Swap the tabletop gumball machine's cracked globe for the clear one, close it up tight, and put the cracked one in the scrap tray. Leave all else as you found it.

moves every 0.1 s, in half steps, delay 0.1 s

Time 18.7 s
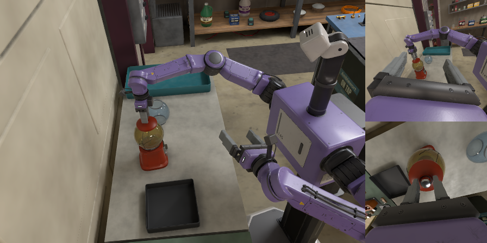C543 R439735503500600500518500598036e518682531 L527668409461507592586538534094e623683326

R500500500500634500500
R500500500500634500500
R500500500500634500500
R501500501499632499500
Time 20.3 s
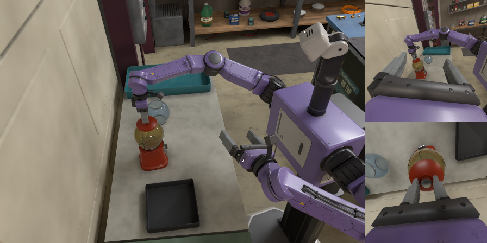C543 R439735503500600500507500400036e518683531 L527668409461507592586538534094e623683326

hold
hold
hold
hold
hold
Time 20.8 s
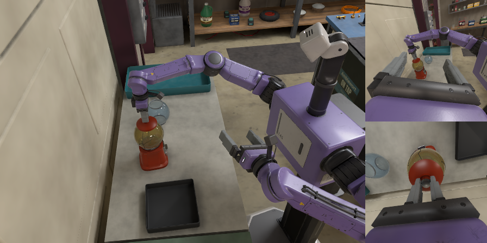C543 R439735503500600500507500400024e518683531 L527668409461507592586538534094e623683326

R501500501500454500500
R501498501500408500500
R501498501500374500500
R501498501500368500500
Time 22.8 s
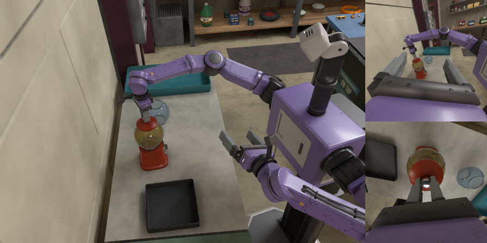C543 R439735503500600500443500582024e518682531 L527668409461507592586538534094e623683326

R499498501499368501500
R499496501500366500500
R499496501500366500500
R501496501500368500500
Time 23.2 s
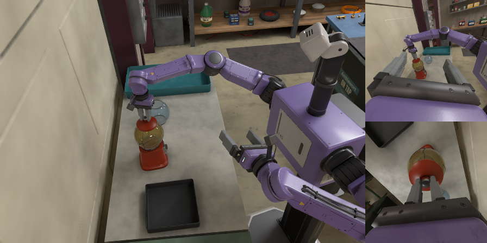C543 R439735503500600500401500513024e518682531 L527668409461507592586538534094e623683326

R501496501500368500500
R501494501500368500500
R501494501500366500500
R501494501500374500500
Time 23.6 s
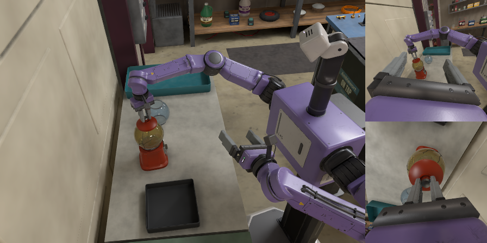C543 R439735503500600500424500436024e518682531 L526668409461507592586538534094e623683326

R501494501500414500500
R501494501500458500500
hold
hold
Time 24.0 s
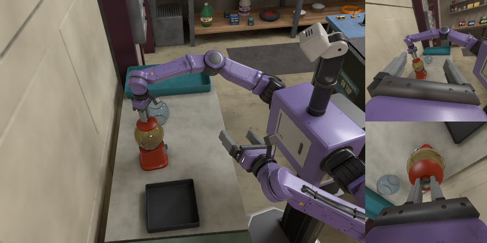C543 R439735503500600500463500407024e518682531 L526668409461507592586538534094e623683326

hold
R501494501500502500512
hold
hold
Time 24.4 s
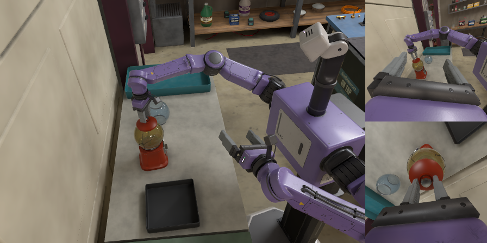C543 R439734503500600500463500407036e518682531 L526668409461507592586538534094e623683326

R500500500500500500500
R499502499500524500500
R499502499500568500500
R500502500500610500500
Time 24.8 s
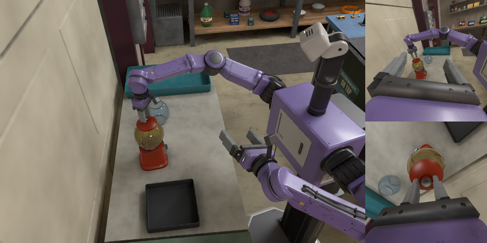C543 R439734503500600500455500410036e518682531 L526668409461507592586538534094e623683326

R501502501500628500500
R501502501500632500500
R500502500500632500500
R500502500500634500500
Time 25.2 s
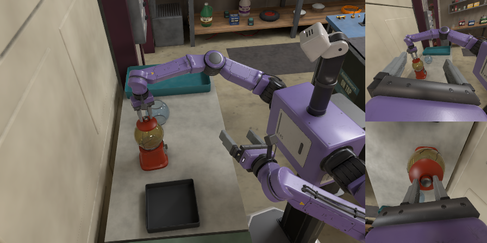C543 R439735503500600500405500468036e518682531 L527668409461507592586538534094e623683326

R500502500500634500500
R500500500500634500500e504494499
R501500499500632500500
R500498500500632500500
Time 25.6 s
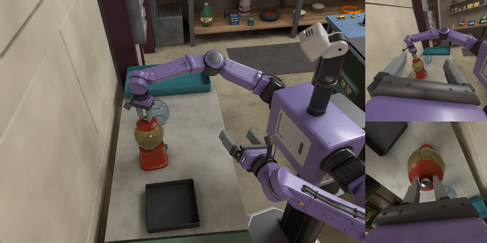C543 R439735503500600500413500549036e518682531 L526668409461507592586538534094e623683326

R501500499500632500500
R500500500500634500500
R500500500500634500500
R501500501500634500500
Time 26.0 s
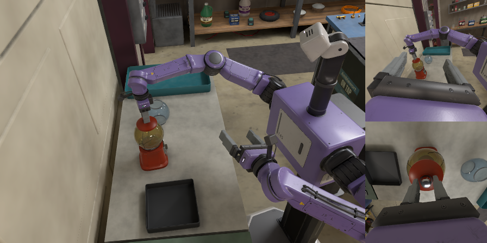C543 R439735503500600500478500597036e518682531 L527668409461507592586538534094e623683326

R501500501500632500500
R500500500500632500500
R500498500500632500500
R500500500500634500500
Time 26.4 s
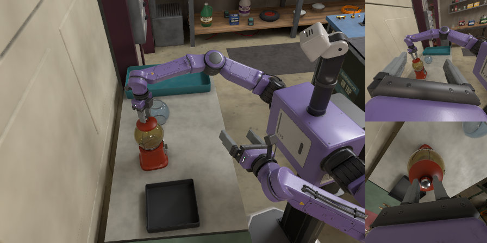C543 R439735503500600500557500582036e518682531 L527668409461507592586538534094e623683326

R500500500500634500500
R500500500500634500500
R500500500500632500500
R500500500500632500500
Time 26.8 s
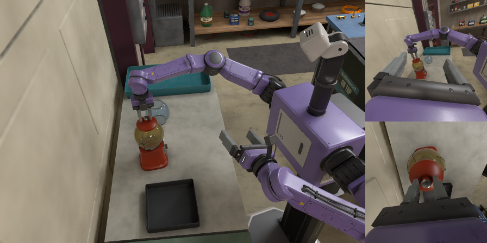C543 R439735503500600500599500512036e518682531 L527668409461507592586538534094e623683326

R500500500499632499500
R500500500499634499500
R501500501499634499500
R503500500500634500500
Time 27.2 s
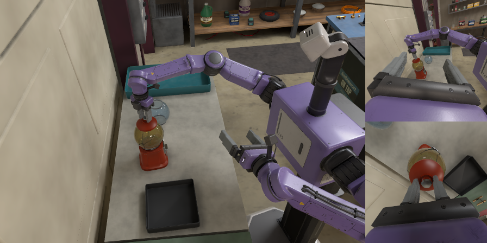C543 R439735503500600500576500435036e518682531 L527668409461507592586538534094e623683326

R501498499500634500500
R501498499500608500500
R500498500500564500500
hold
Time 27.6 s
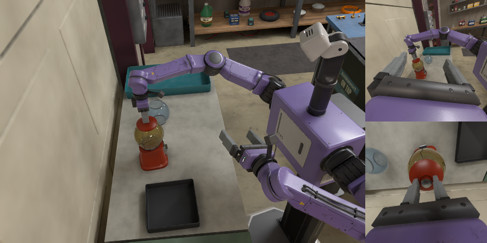C543 R439735503500600500510500401036e518682532 L527668409461507592586538534094e623683326

hold
R500500500500500500464
hold
hold
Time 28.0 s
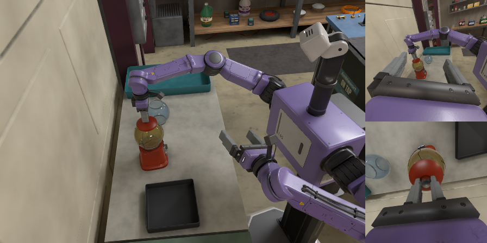C543 R439735503500600500505500400025e518682532 L527668409461507592586538534094e623683326

hold
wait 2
R500500503500452500500
R500500503500406500500
R500500503500374500500
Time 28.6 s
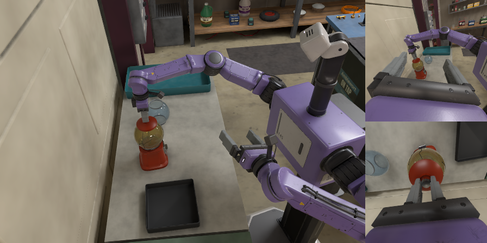C543 R439735503500600500521500402025e518682532 L527668409461507592586538534094e623683326

R500500503500368500500
R500500503500368500500
R500498503500368500500
R500498503500368500500
